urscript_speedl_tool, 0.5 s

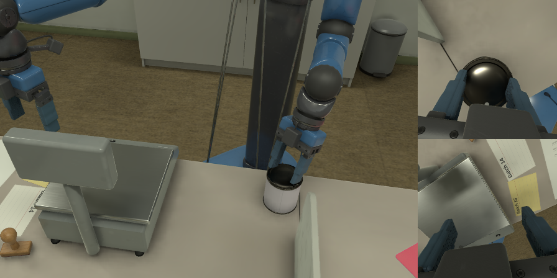R -356 468 609, 0 100 0, -87 0 49, 94. L 183 624 621, -26 94 -22, -65 0 76, 58. Camera 741, 0 65 76, 100 -1 0

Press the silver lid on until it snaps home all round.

speedl(in_tool([-0.001, 0.000, 0.000, 0.00, 0.00, 0.00]), a=5) # right
rq_move(0) # right
speedl(in_tool([-0.006, 0.001, -0.005, 0.00, 0.00, 0.00]), a=5) # left
rq_move(1) # left
